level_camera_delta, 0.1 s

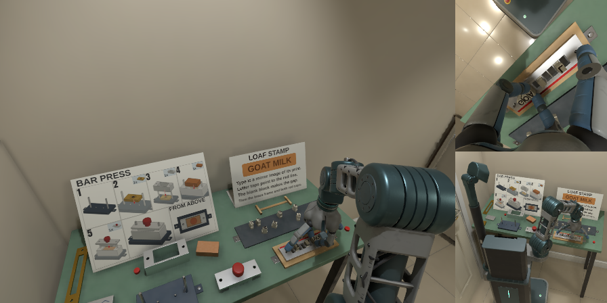R 301 655 480, -1 100 1, -38 -1 92, 12, tips 0 -16 158, 111 0 148, 0 15 158, -112 0 148. Base. Camera 1474, 0 53 85, 100 0 0

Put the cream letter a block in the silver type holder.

R500499500500500500502t500498500i500500500m500502500r499500500 B500500500
